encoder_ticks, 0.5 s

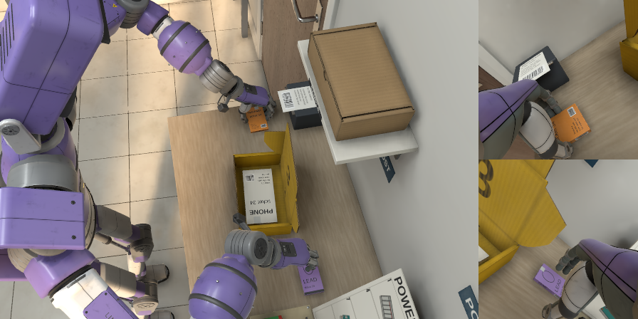R joints 71 57 -78 113 34 -64 61, 482 -211 90, 0 -6 -100, 100 5 0, 63, tips 15 9 125, 21 87 126, 4 89 125, -13 87 122. L joints 78 58 -98 98 30 -40 73, 500 258 15, 2 -6 -100, -100 -1 -2, 51, tips 16 -14 124, 21 -80 125, 4 -80 125, -13 -79 122. Torso joints 511. Base. Camera 323 -522 1214, 7 47 -88, 98 -18 -2
2856,2694,1166,3328,2434,1315,2742,63,15,9,125,21,87,126,4,89,125,-13,87,122,2931,2710,937,3161,2391,1597,2884,51,16,-14,124,21,-80,125,4,-80,125,-13,-79,122,511,0,0,2048

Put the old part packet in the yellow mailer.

2872,2661,1178,3164,2511,1447,2687,64,15,7,125,21,85,126,4,87,125,-13,87,122,2927,2708,936,3157,2387,1600,2886,35,15,-26,123,21,-73,125,4,-76,125,-12,-77,121,512,0,0,2048
